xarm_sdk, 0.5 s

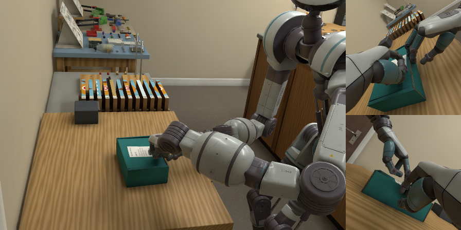R 614 3 858, 75 2 -67, 67 1 75, 16, tips 21 40 153, 30 76 155, 5 76 154. L 673 78 871, 4 -18 -98, -21 96 -19, 0, tips 44 -96 117, 41 -136 150, 7 -49 81. Base. Camera 949 1169 1610, -25 -87 -43, -97 24 9
right.set_servo_cartesian([614.1, 2.7, 857.8, 131.8, -0.3, 91.6])
right.set_gripper_position(114)
right.move_thumb(21.3, 39.8, 153.4)
right.move_index(30.4, 76.1, 155.1)
right.move_middle(5.5, 76.1, 154.4)
left.set_servo_cartesian([673.4, 77.6, 871.3, -169.3, 0.1, -167.4])
left.set_gripper_position(0)
left.move_thumb(44.5, -95.9, 116.6)
left.move_index(40.9, -135.9, 149.6)
left.move_middle(7.1, -49.4, 80.5)
base.move(0.0, 0.0, 0.0)

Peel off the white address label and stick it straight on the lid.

right.set_servo_cartesian([602.7, -22.5, 873.4, 135.7, 0.0, 93.3])
right.set_gripper_position(307)
right.move_thumb(21.2, 26.6, 153.4)
right.move_index(29.5, 89.0, 155.1)
right.move_middle(5.5, 94.8, 154.7)
left.set_servo_cartesian([670.5, 92.5, 910.7, -169.7, 0.0, -165.4])
left.move_thumb(44.4, -95.8, 116.5)
left.move_index(40.8, -133.8, 150.3)
left.move_middle(7.1, -48.8, 80.6)
